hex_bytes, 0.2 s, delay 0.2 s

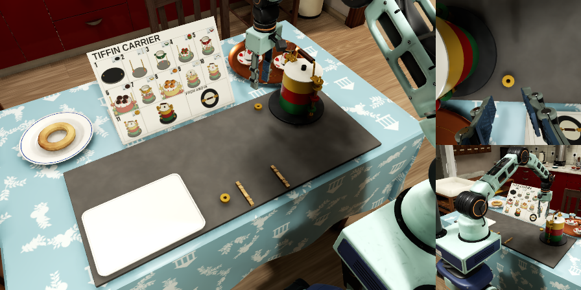R 121 686 862, 1 100 0, -71 0 -71, 42. Base. Camera 829, -2 76 65, 100 2 0

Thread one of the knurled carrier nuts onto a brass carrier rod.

8027FD8F4800800800B2A800800800
